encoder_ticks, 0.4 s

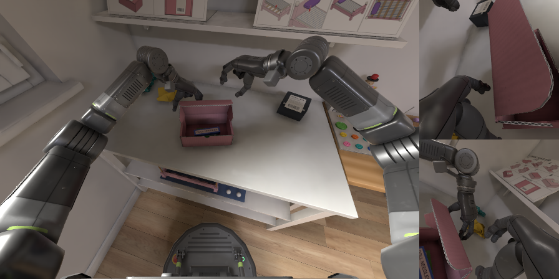R joints 82 43 -58 102 77 -52 7, 573 -76 237, 26 31 -91, 60 68 41, 52, tips 15 14 124, 24 80 126, 6 80 125, -10 40 66, -21 39 60. L joints 78 22 -52 73 71 -82 -26, 614 94 119, 4 13 -99, -43 90 10, 96, tips 15 10 123, 24 -102 126, 6 -104 125, -10 -40 66, -22 -39 60. Torso joints 216. Base. Head 0 46. Camera 133 -1 514, 61 0 -80, 0 -100 0
2980,2537,1389,3211,2922,1452,2131,52,15,14,124,24,80,126,6,80,125,-10,40,66,-21,39,60,2934,2304,1455,2875,2860,1119,1750,96,15,10,123,24,-102,126,6,-104,125,-10,-40,66,-22,-39,60,216,0,0,2048,2048,2568

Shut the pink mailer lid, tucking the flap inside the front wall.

2959,2502,1373,3419,2507,1344,2530,52,15,14,125,24,80,126,6,80,126,-10,41,66,-21,39,60,2913,2294,1447,2871,2836,1147,1772,96,15,10,123,24,-104,125,6,-105,125,-10,-40,66,-21,-39,60,216,0,0,2048,2048,2568
